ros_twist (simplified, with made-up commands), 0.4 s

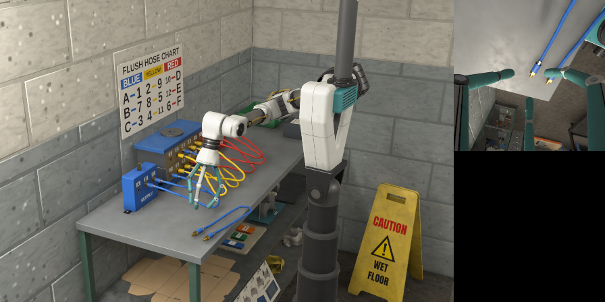R 417 118 103, 2 33 -94, -99 15 4, 59, tips 0 -36 199, 31 18 199, -31 18 200. Base. Camera -618 1538 1027, 50 -78 -38, -84 -55 1

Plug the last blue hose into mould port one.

twist: {linear: {x: -0.009, y: 0.003, z: -0.056}, angular: {x: 0.02, y: -0.04, z: 0.13}}
gripper: {position: 0.059}
thumb: {thumb_x: 0.000, thumb_y: 0.000, thumb_z: 0.000}
index: {index_x: 0.000, index_y: 0.000, index_z: 0.000}
middle: {middle_x: 0.000, middle_y: 0.000, middle_z: 0.000}
cmd_vel: {linear: {x: 0.000, y: 0.000}, angular: {z: 0.000}}
